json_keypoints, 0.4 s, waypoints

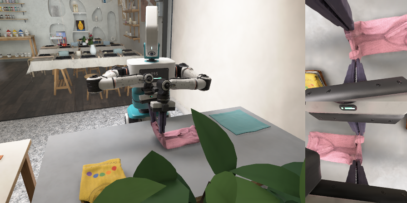R 376 -59 901, 25 9 -96, 9 -99 -7, 4. L 500 -44 899, 17 -7 -98, -10 99 -8, 5. Base. Camera 1429 -323 1478, -90 22 -38, 24 97 0
{"right": {"points": [346.1, -69.5, 1016.9, 375.2, -47.0, 902.1, 377.3, -70.3, 900.4]}, "left": {"points": [480.5, -36.3, 1017.4, 499.1, -32.1, 898.2, 501.5, -56.6, 900.3]}, "base": [0.0, 0.0, 0.000]}

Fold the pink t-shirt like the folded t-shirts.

{"right": {"points": [341.3, -15.2, 1042.5, 370.0, 12.0, 928.5, 372.0, -11.3, 925.9]}, "left": {"points": [475.1, 27.1, 1042.7, 493.8, 26.1, 923.7, 495.8, 4.8, 926.1]}, "base": [-0.1, 0.0, 0.000]}
